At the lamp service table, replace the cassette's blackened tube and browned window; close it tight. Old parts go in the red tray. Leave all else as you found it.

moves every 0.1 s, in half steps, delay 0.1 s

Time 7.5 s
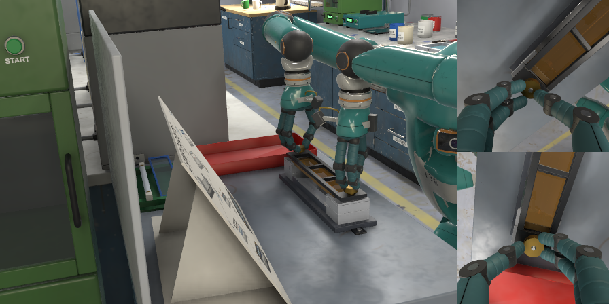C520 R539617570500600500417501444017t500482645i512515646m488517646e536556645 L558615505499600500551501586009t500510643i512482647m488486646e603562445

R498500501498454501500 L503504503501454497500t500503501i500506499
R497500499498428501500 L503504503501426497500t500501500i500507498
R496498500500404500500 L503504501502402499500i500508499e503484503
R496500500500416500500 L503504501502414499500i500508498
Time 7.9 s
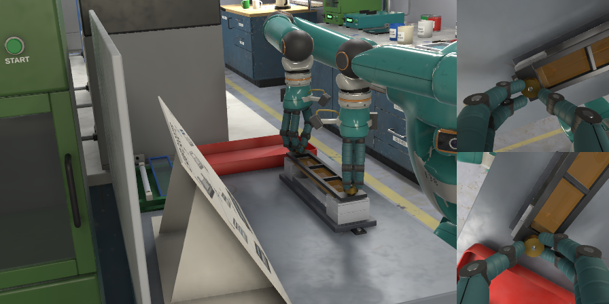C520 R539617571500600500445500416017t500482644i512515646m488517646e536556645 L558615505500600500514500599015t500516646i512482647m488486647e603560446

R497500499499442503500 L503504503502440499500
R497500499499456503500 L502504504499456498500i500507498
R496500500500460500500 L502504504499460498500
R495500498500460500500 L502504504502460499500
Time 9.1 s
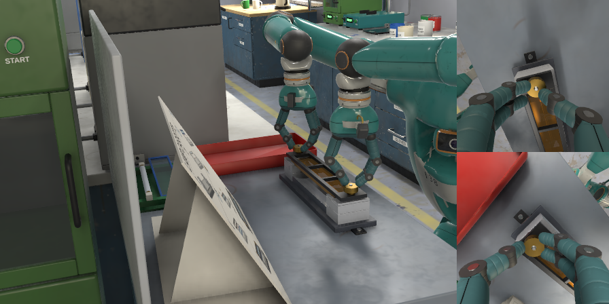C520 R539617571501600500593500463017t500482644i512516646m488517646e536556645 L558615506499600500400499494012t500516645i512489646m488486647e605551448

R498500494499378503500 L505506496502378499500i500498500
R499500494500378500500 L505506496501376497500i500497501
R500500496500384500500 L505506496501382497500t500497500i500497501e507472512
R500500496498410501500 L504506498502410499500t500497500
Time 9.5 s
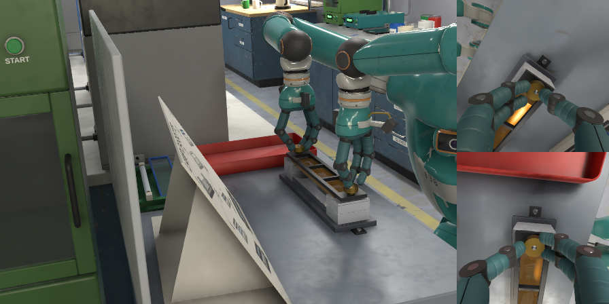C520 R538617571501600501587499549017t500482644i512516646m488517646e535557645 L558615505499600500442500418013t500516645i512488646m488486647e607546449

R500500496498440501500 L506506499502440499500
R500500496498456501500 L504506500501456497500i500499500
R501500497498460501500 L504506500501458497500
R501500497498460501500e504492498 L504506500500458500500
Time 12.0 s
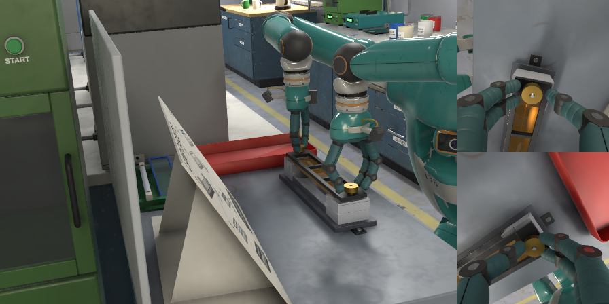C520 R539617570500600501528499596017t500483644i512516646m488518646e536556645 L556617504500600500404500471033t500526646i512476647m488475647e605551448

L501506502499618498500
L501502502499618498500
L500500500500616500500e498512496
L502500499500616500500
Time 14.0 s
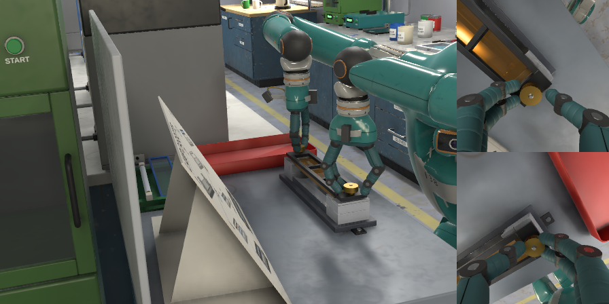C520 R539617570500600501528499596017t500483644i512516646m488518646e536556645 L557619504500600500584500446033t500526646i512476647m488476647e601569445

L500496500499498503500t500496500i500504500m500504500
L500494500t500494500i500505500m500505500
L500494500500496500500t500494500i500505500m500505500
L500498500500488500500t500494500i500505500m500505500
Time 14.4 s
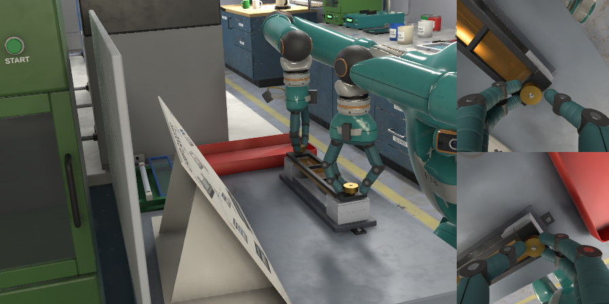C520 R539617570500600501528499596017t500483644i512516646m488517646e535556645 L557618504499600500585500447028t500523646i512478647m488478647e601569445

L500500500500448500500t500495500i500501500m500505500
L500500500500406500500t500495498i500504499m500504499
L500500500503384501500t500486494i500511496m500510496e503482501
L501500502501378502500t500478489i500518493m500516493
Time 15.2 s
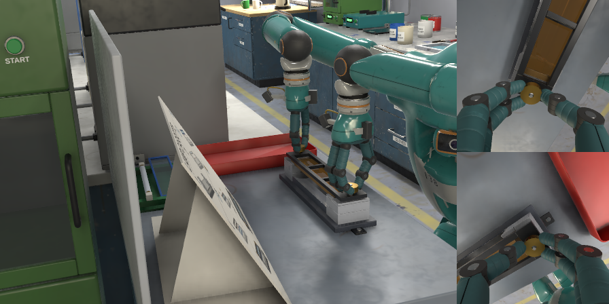C520 R539617570500600501528499596017t500483644i512516646m488518646e535556645 L557618505500600500577501564017t500517645i512483646m488484646e602565445

L497498499500378500500
L497498499500378500500
L497498497501378502500e504476505
L498498496501378502500
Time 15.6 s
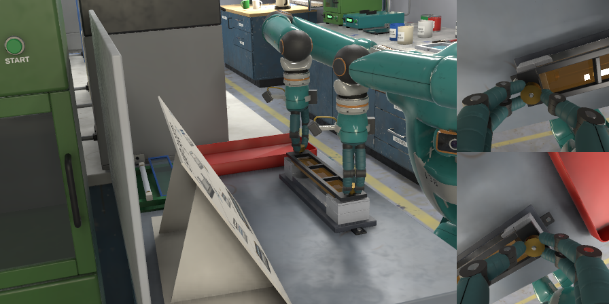C520 R539617570500600501528499596017t500483644i512516646m488518646e535556645 L557618505500600500498500600017t500517645i512483646m488484646e602561446

Rt500521491m500481492 L498498496500378500500
L498498496500378500500
L500498496501378502500
L500498496501378502500e508476503
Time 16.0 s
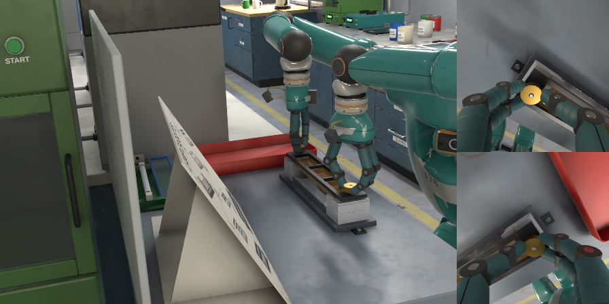C520 R539617570500600501528499596017t500482644i512516646m488517646e535556645 L556618505500600500421500561017t500517645i512483646m488484646e603557447

L502500495500378500500
L502500495500378500500
L503498497501376502500e509474505
L503498497501378502500
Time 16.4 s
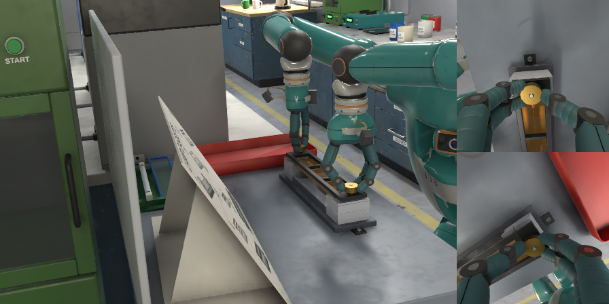C520 R539617570500600501528499596017t500482644i512516646m488517646e535556645 L556618505500600500403500477017t500517645i512483646m488484645e604552448

L504500498502378499500
L504500498502378499500e508470509
L504500498500378500500
R501500497498500501500 L504500500500386500500
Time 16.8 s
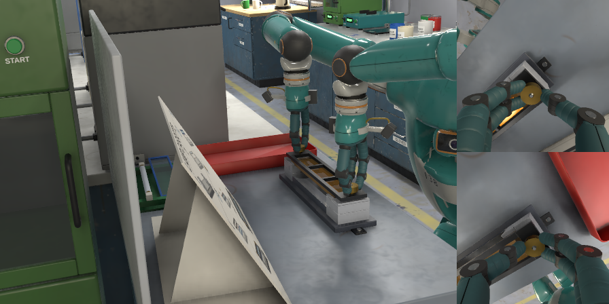C520 R539617570500600501528499596017t500483644i512516646m488518646e536556645 L556618504500600500458500409017t500517645i512483646m488484645e606547450

L504500500500428500500
L503500501500474500500
L503500501500496500500
hold
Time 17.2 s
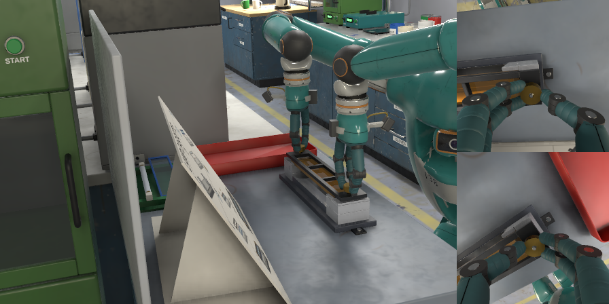C520 R539617570500600500528500596017t500483644i512516646m488518646e536556645 L556618504500600500511500401017t500517645i512483646m488484645e607543451

Rt500516493i500487495m500485494 Lt500482492i500514495m500512496
R500500500500502500500t500506498i500495498m500495498 L502500499500502500500t500494498i500505499m500504499
R500500500500506500500t500499500i500501500m500501500 L500500500500506500500t500501500i500499500m500499500
R500500500500524500500t500498500i500502500m500502500 L500498500500524500500t500502500i500498500m500498500
R500498500500546500500t500497500i500503500m500503500 L499496498500548500500t500503500i500497500m500497500
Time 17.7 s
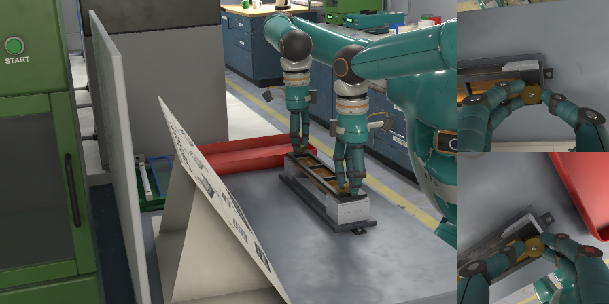C520 R539617570500600500529500596019t500481645i512517646m488519646e536556645 L556618504500600500510500401019t500518645i512482646m488483646e607543451

R500496500500574500500 L499496498500578500500
R500496500500598500500m500501500 L500498500497604499500
R499498503499610498500t500500499 L500500500497616499500m500499499e495518493
R499500503499614498500t500501500 L498500501499620498500
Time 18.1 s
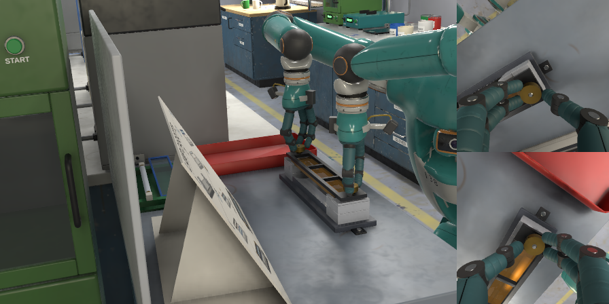C520 R539616570500600500572500569025t500479645i512520646m488521646e536556645 L556617504500600500458500409025t500521645i512479647m488480646e606547449

R501500502500614500500t500499500i500502500 L498498501500620500500
R500500500500614500500m500501500 L500500500500620500500m500501500
R500500500500612500500 L500500500500618500500t500501500m500500501
R501500502499612498500t500498500 L501500502497618499500e496518495
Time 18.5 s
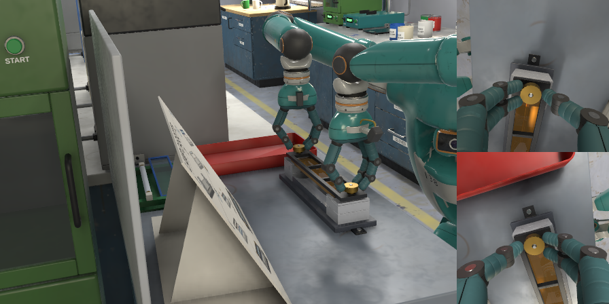C520 R538616571500600500600500493026t500478645i512521646m488521646e536556645 L556617504500600500403500475025t500521645i512479646m488479645e605552448

R501500502499614498500t500499501 L501500502497620499500
R501500502499614498500t500499501 L501500502500620500500t500501500
R500500500502612499500i500501500 L500502500500620500500t500501500i500499500m500499500e498518494
R502500499502612499500 L500500500499620498500t500501500
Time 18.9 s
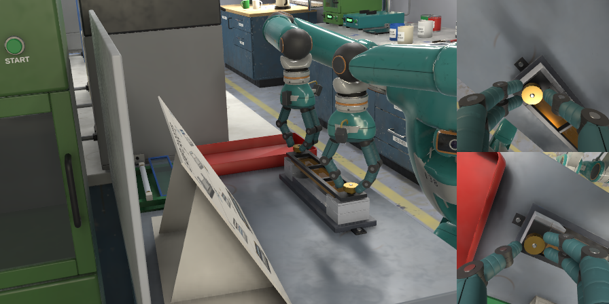C520 R539616571500600500562500421028t500477645i512522646m488522646e536557646 L556617504500600500419500558026t500522645i512479646m488479646e604557447

R502500499500614500500 L501500502497620499500
R501500502499614498500e505494502 L500500500500618500500
R500500500499614498500 L502500499500618500500
R501500497500614500500 L502500499499620498500
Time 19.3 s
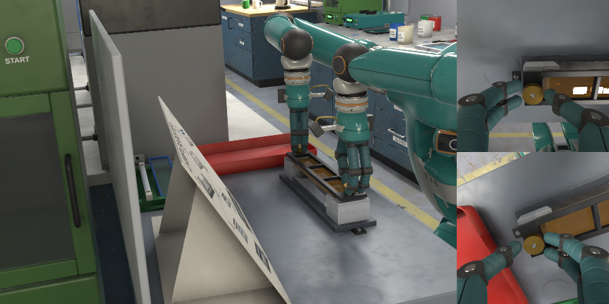C520 R539616571500600500484500401029t500477646i512523646m488522646e536556646 L556617504500600500493500600028t500523645i512478647m488478646e603560446

R502502499500612500500 L502500499497620499500e497512499
R500500500500612500500 L500500500500620500500
R500498500499614498500 L502500499500620500500
R501500497499614498500 L501500497499620498500
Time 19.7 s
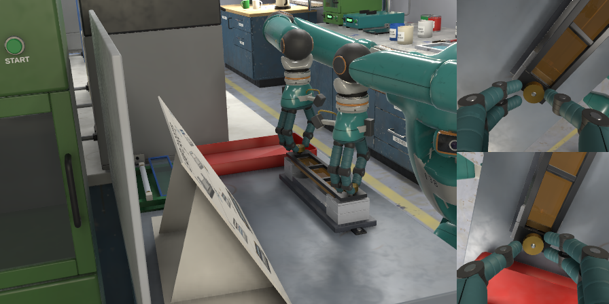C520 R539616571500600500416500445029t500477646i512523646m488522646e536557646 L557617504500600500572500569029t500523645i512478647m488478646e602564445

R501500497500612500500 L499502498499620498500e499510498
R500500500500612500500 L500502500500618500500
R500500500500614500500 L500504500500618500500
R500504500499614498500 L502506499497612499500
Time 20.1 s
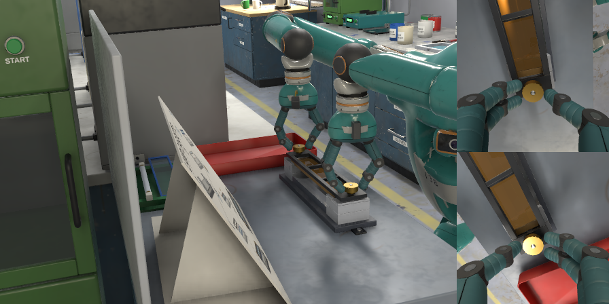C520 R539616571500600500403500525029t500477646i512523646m488522646e536556645 L557617504500600500599500489028t500523645i512478647m488478646e602567445

R499504498499612498500 L499502498498572501500
R497504499500606500500
R499502498500568500500 L500500500500504500500
hold
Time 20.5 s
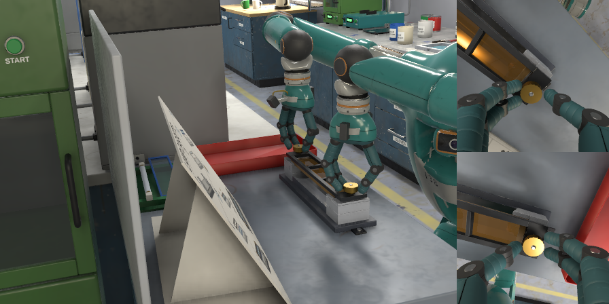C520 R539617570500600500452500588029t500477646i512523646m488522646e536557645 L557618504499600500580500440028t500523645i512478647m488478646e601570445

hold
hold
Rt500505500i500496500m500496500 L501500502502498499500t500496500i500505500m500504500
R498500501502498499500
Rt500505500i500496500m500496500 L501502502499498498500t500496500i500505500m500504500
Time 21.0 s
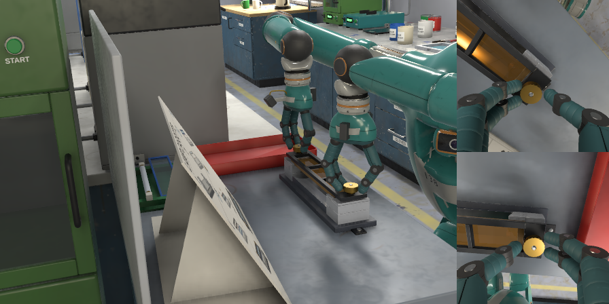C520 R539617570500600500462500592028t500477646i512522646m488522646e536557645 L557618504500600500580500440027t500523645i512478647m488479646e601570445

R500500500500490500500t500501500i500496500m500496500 L500500500499490498500t500499500i500501500m500499500
R501500502500448500500t500506498i500497499m500497499 L500500500500450500500t500495498i500504498m500503499
R501500502500404500500t500512495i500494497m500492497 L501500502501406502500t500490496i500508497m500507497
R501500502501384502500t500518493i500490496m500489496 L501500502500386500500t500487495i500510496m500510497
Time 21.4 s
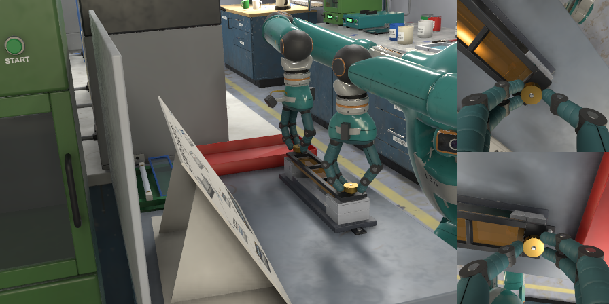C520 R539617570500600500447500585022t500480646i512518646m488519647e536557645 L557618504500600500588500453022t500520645i512481647m488481646e601569445

R501500502501380502500t500517493i500491497 L498500501500382500500i500510497e503482501
R501500502500378500500m500489496 L498500501500382500500t500491497i500508498m500506498
R499500503500378500500 L498498501500380500500t500489496i500508498m500507498
R497500503500380500500 L498500501500380500500t500487495i500509497m500508497
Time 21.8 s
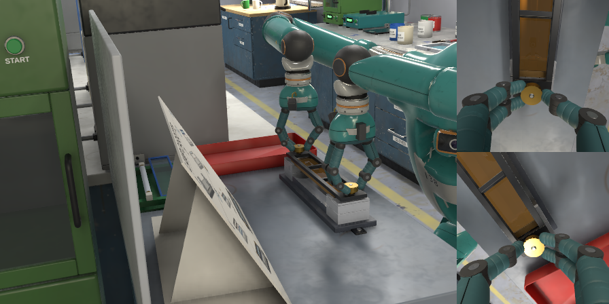C520 R539617570500600500401500514019t500481645i512516645m488518646e535557645 L557618505500600500594500535018t500518645i512483646m488483646e602566445

R497500503500380500500 L498500501500382500500t500491497i500506498m500505499
R497500503500378500500 L498500501501382502500i500507498e505476502
R497500503500378500500 L497500499500382500500i500506498
R494500502501378502500 L497500499500380500500m500506498
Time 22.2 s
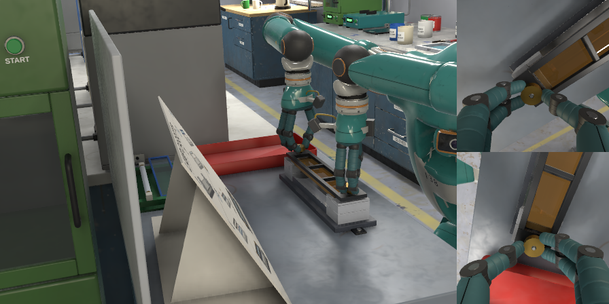C520 R539617571500600500426501432019t500481645i512516645m488518646e536557645 L557618505500600501533499594019t500518645i512483646m488483646e602563446

R494500502501380502500 L497500499500380500500t500489495i500508497m500507497
R496500500500380500500 L499500498500382500500t500487495i500509497m500508497
R496500500500378500500 L499500498500382500500t500489495i500508497m500506497
R496500500500378500500e503494501 L499500498500382500500t500487495i500509497m500507498e505478507
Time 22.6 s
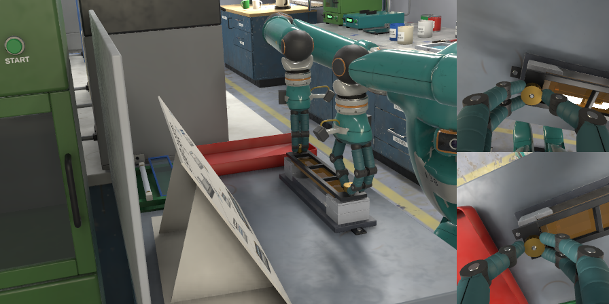C520 R539617571500600501506501400019t500482645i512517645m488518646e535558645 L556618505500600501449500586018t500518645i512483646m488483646e603560446

R495500498500378500500 L499500498500380500500m500508497
R495500498498378501500 L499500498500380500500t500491497i500506498m500505499
R497500497498380501500 L499500498500382500500t500490496m500506498e506478504
R497500497501380502500 L501500497500382500500t500491497m500505499
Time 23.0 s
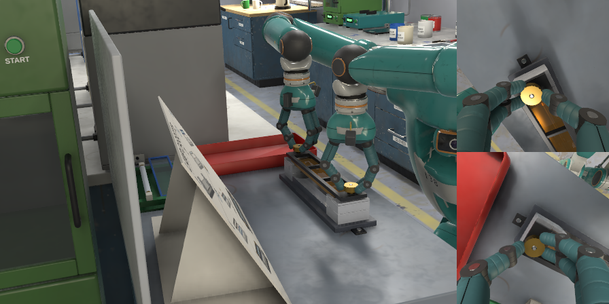C520 R539617571501600500582500442019t500482645i512517646m488518646e536557646 L556618505500600500401500516018t500518644i512483646m488483645e604555447

R498500496501378502500 L502500499500382500500
R498500496500378500500 L502500499500382500500i500506498e506474508
R500500496498378501500 L502500499500382500500t500490496i500507498m500506498
R501500497498378501500 L502500499500380500500t500491497i500506498m500505498
